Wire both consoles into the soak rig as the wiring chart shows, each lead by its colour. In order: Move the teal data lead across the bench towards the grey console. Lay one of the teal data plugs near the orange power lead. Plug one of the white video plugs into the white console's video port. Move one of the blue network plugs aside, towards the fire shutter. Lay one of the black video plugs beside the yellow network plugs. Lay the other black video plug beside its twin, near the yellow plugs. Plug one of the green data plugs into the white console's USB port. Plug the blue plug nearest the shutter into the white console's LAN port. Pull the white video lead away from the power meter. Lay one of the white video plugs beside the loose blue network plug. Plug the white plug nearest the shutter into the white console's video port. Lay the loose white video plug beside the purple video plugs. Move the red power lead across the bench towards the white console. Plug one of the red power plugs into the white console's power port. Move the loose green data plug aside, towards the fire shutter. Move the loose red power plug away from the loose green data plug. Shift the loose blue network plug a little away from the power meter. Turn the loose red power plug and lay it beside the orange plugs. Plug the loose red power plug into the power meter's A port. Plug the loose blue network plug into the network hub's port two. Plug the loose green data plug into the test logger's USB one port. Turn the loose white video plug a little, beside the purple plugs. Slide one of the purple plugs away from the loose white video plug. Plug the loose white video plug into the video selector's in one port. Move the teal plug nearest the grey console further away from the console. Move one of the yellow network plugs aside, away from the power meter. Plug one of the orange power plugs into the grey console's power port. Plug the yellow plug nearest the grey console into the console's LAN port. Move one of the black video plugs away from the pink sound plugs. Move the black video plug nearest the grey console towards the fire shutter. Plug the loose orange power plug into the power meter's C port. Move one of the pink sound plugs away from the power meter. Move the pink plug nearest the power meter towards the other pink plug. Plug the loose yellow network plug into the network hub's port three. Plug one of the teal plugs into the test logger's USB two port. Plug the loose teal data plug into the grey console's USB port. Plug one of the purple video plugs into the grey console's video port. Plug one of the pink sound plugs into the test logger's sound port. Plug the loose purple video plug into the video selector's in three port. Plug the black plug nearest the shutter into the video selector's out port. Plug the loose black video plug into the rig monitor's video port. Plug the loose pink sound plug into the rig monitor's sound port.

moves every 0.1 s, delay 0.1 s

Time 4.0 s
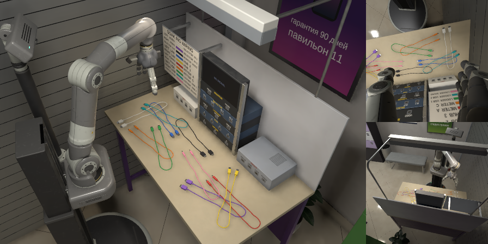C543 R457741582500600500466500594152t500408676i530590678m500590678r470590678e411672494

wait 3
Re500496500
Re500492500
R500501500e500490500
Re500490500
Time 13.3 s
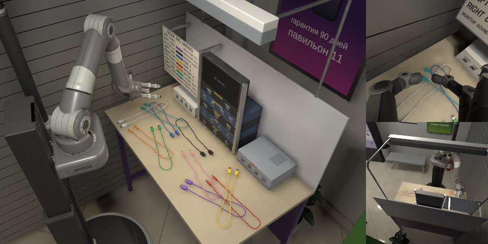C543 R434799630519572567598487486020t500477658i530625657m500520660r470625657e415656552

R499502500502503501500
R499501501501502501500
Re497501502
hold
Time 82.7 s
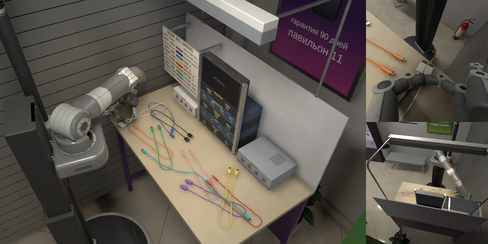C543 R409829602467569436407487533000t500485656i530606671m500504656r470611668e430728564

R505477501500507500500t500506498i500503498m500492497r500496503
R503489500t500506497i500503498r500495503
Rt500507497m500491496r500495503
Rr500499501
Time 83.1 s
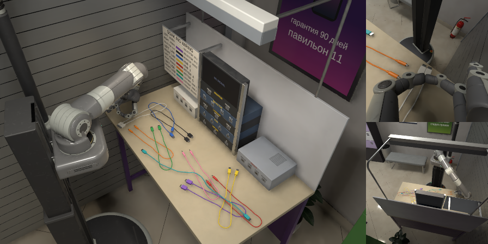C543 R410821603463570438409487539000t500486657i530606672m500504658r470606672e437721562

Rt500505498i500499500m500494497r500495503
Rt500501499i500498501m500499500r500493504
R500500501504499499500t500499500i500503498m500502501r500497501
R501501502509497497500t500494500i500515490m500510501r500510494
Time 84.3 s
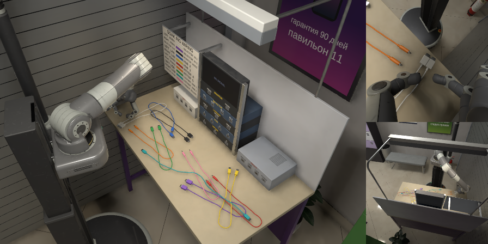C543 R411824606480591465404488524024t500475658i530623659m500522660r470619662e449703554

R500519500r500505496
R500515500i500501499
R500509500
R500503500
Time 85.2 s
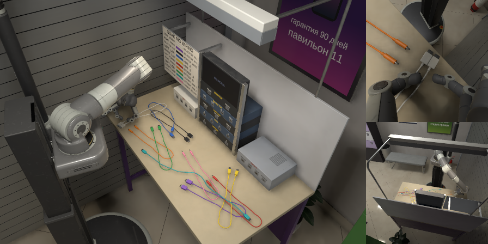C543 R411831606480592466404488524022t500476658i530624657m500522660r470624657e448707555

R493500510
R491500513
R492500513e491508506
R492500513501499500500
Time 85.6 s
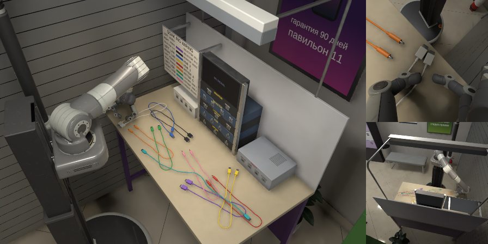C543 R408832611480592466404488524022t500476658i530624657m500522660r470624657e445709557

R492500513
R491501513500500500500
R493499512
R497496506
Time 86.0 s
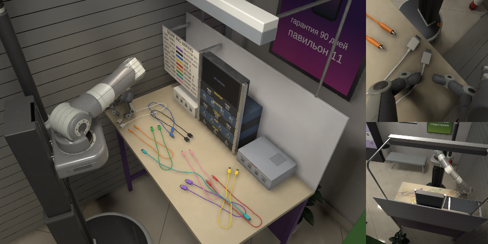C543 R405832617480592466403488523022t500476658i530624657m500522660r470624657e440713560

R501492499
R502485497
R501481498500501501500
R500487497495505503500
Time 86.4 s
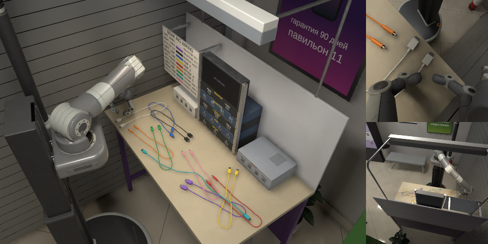C543 R405827617480592466404488523022t500476658i530624657m500522660r470624657e440710561

R499497496490510505500
R499502495488512506500
R499502494488512506500
R499501494488512507500
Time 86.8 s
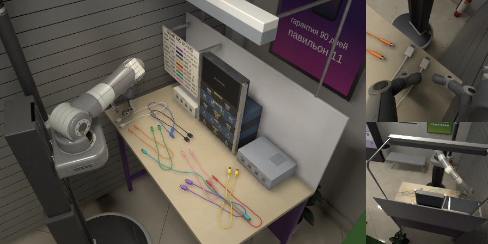C543 R404825615468585458409485539022t500476658i530624657m500522660r470624657e439713561

R500501494488512507500
R500502494488512506500
R499502494489511506500
R499501496493507504500
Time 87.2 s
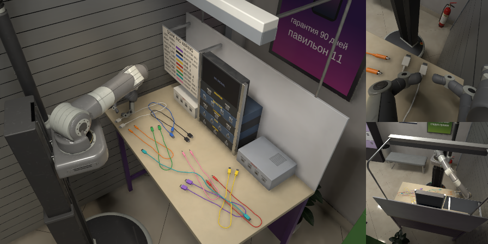C543 R404825612452573451420485558022t500476658i530624657m500522660r470624657e437724561

hold
hold
hold
R501506494500503499500
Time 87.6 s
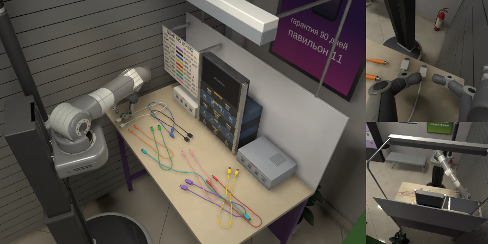C543 R403825612448569450423486562022t500476658i530624657m500522660r470624657e436727561

R502512491500506499500
R503513494500505500500e512506492
R502511498500502500500e503510497
R500509500
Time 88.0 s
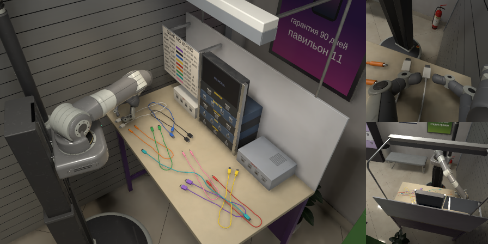C543 R404830609445570453426487566022t500476658i530624657m500522660r470624657e441728558

R500506500
hold
R500502500
hold
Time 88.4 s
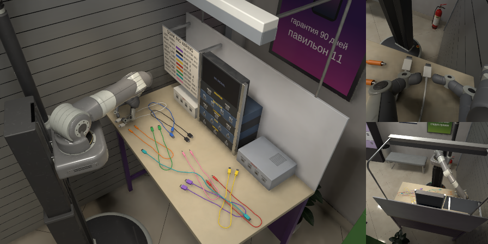C543 R404832609446570453426487567021t500477658i530624657m500522660r470624657e440731558

R500502500
Rt500504500m500496500
Rm500495500
R500501500t500504500m500495500
Rt500504500m500495500
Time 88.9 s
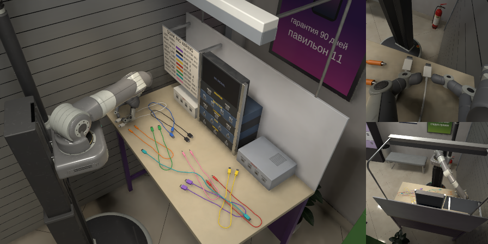C543 R404832609446570453426488567017t500478658i530624657m500519660r470624657e440731558

Rt500504500m500495500
Rt500500499m500497498
Rt500503498i500494505m500494497r500496503
Ri500493506m500493497r500493506
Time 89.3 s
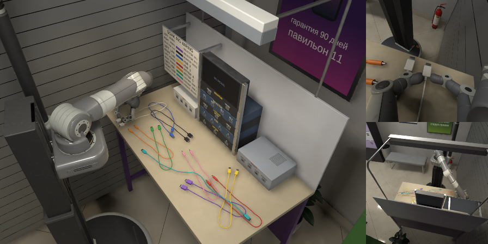C543 R404831610446570453426487567013t500480658i530624657m500516661r470624657e440730558

Ri500492506r500493506
Ri500492506m500494497r500492506
Ri500492506r500492506
Rt500504498i500492505r500492506
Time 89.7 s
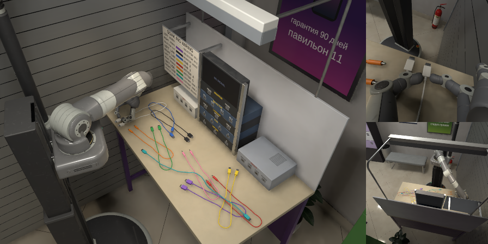C543 R404831610445570454426487566013t500479658i530616664m500516661r470620661e440730558

Ri500492505r500492506
Rt500505498i500492505m500493497
R501500500t500506497i500492505m500491495r500492506
R503499501i500492504m500490495
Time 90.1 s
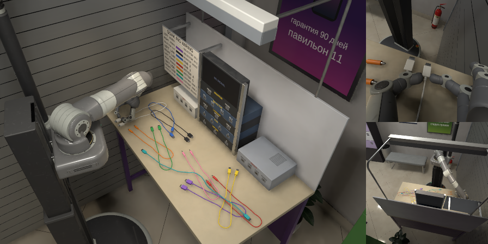C543 R404831610445570454427486566013t500479658i530606671m500516661r470617663e440730558

R507499505t500507497i500494503r500492505
R512499509i500495502r500492505
R516499511i500496502r500492505
R517500512r500492505
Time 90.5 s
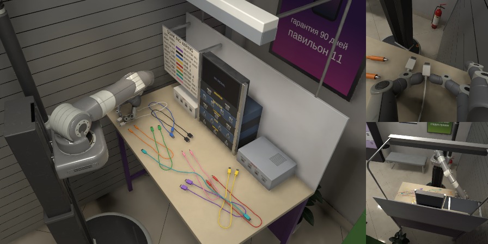C543 R407830612445570454426485566012t500480658i530598675m500515660r470611668e437732559

R511501509r500492505
R504501504r500492505
hold
hold
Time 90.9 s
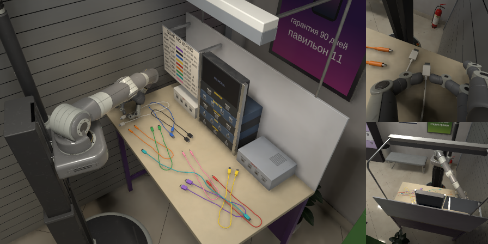C543 R411830616445570454426485566012t500480659i530595676m500515660r470606671e429739561

Rr500495503
R501503499t500503499m500496498r500497501
R501504499t500499500m500501500r500499500
Rt500498500m500502500r500499500
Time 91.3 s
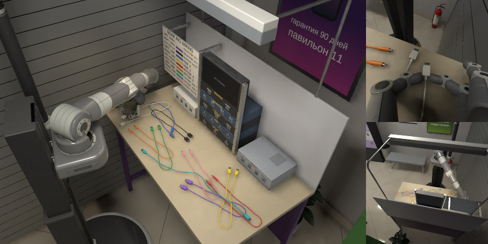C543 R412830616445570454426484565012t500480659i530595676m500515660r470606671e428740561

Rt500497500m500503500r500498501
Rt500495500m500504500r500498501
Rt500497500m500504500
Rr500498502
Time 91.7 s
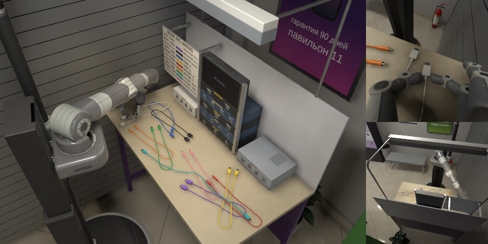C543 R412831616445570454426484565017t500477659i530595676m500518660r470608669e428741561

hold
R501502499498502498500
R500503498497506498500r500497502
R500503497496511497500r500496503
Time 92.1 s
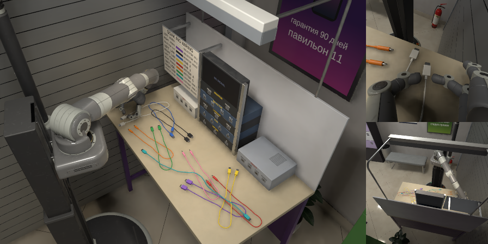C543 R412831616444570455426484566022t500475659i530595676m500520660r470608670e429740561

R502504496496514497500
R502504497497514497500r500495503
R502505498497510497500r500495503
R502506499r500494504
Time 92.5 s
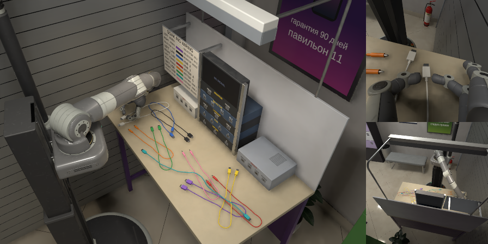C543 R411831615438569463438485577022t500475659i530595676m500520660r470612668e442733557

Rr500492505
Rr500490506
hold
Rr500488507
Rt500505499i500530481m500495500r500509493
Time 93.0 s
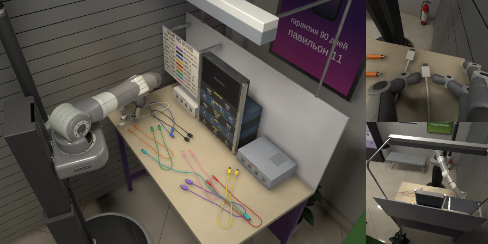C543 R411831615437570465440485578022t500475659i530595676m500520660r470612668e444733556

R503504499t500506499r500512490
R502503499m500495499r500512490
Rt500504500m500494500
Rt500504500m500495500
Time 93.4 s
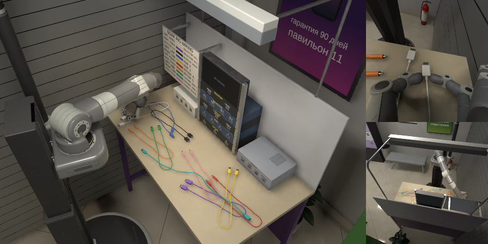C543 R412832615438570465441487579014t500479658i530622659m500516660r470622659e443733556

Rt500500499m500497498
Rt500503498i500497503m500493496r500495504
R500500500500500500500t500504498i500493506r500493506
Ri500493506r500492506
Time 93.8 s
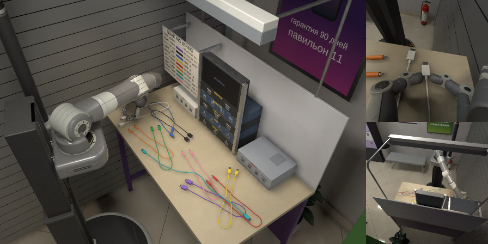C543 R412832615438570464441489580012t500479658i530624658m500515661r470624657e443733556

Ri500492506r500492506
Ri500493506r500492506
Ri500494504r500495504
Rt500503498i500499501m500495497
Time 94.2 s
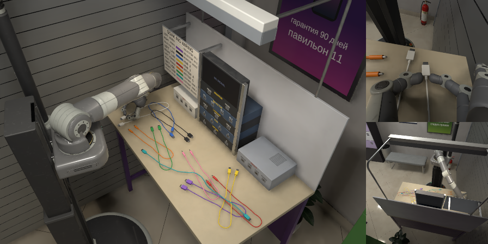C543 R412831616438570465441488580012t500480658i530614666m500515661r470619661e443733556

Rt500500499i500507495m500501498r500501500
Rt500498499i500511491m500505499r500502499
Rt500497500i500508493m500506500r500504497
Ri500505496m500505500r500503497
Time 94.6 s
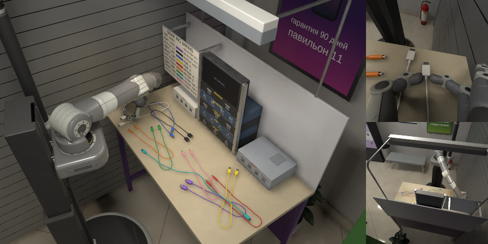C543 R412831616438570465441488580014t500479658i530618663m500516660r470621660e443733556

Rt500497500i500503497r500503497
Ri500505496r500499500
Ri500505496r500499501
R499500498500500501500r500499501
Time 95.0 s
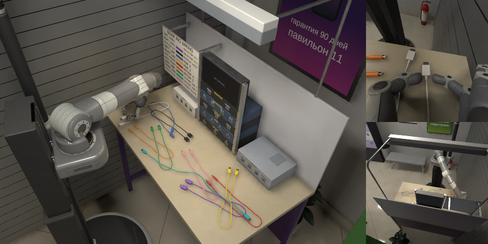C543 R412831616438570464441488580021t500477657i530619662m500521660r470622659e443733556

R497499497501500502500
R497500497t500500501r500501498
R498501498i500501499r500505495
R499502499r500505495
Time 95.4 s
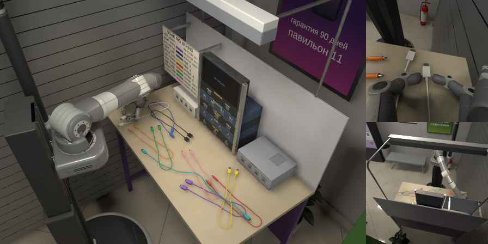C543 R411831615437569465441486580022t500476658i530624658m500521660r470620661e445732555

Rr500503497
Rr500504497
hold
Rt500503500m500498500r500506495
Rt500505500m500495500r500504496
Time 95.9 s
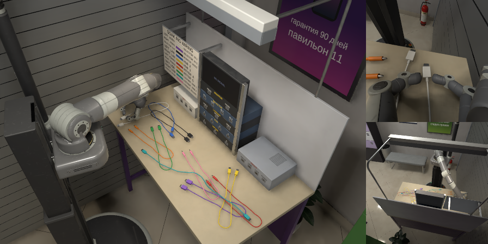C543 R411831615437569465441487580022t500476658i530625657m500521660r470621660e445732555

Rr500502498
Rt500504500m500495500
Rt500504500m500501500
Rt500499500m500499500
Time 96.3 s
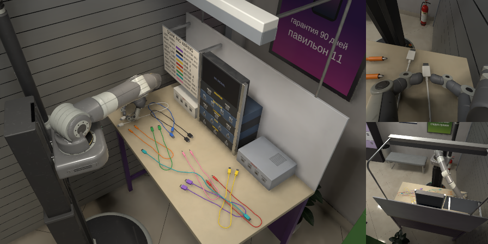C543 R411832614437569465441487580014t500480658i530625657m500517660r470625657e445732555

Rt500501499i500497502m500496499r500497503
Rt500502498i500493506m500494497r500493506
Ri500493506m500494498r500493506
R500501500i500492506r500492506
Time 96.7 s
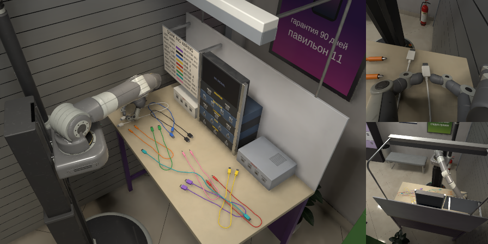C543 R411832615437569465441487580013t500480658i530622659m500516660r470622659e445732555

Ri500492506r500492506
R500501500t500503499i500492506r500492506
Ri500492505r500492506
Ri500493505
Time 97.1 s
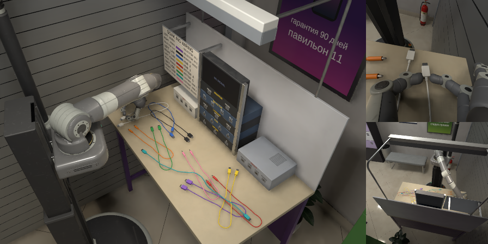C543 R411831615437569465441486580013t500480658i530612667m500516660r470618663e445732555

Rt500506497i500495503m500491495r500492506
R501501498t500508496i500495503m500488493
R501499498t500509496i500497502m500487493r500492506
R500497499i500496502
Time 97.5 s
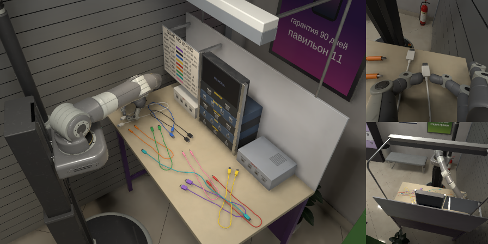C543 R411831615436569466441485580013t500480658i530604672m500516660r470616664e445732555

R501488499r500492505
R503476500499502500500r500493505
R506471501500507500500i500497501r500494503
R507474501500513500500t500507496i500496501m500488494r500495503
